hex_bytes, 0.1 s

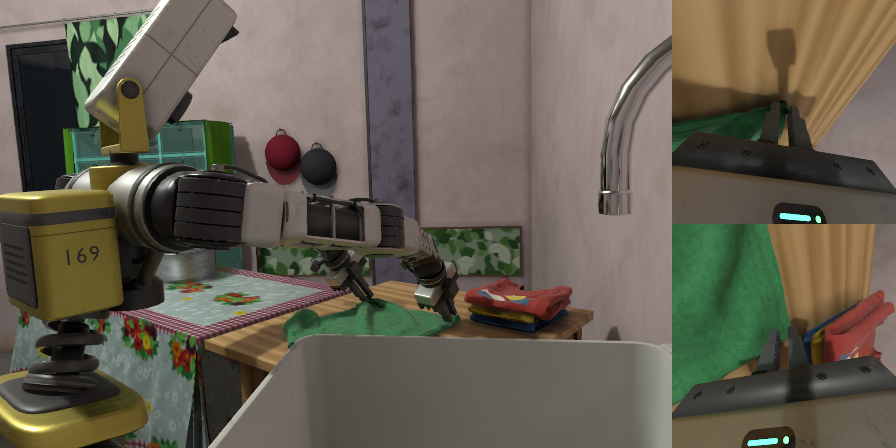R 246 373 1234, 36 82 44, 58 -57 58, 12. L 63 370 1417, 53 81 26, 58 -57 59, 13. Base. Camera 400, -1 12 99, 100 5 0

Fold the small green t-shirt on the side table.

7FB7FD806800800800D4E7FD81080A800800800D59800800800
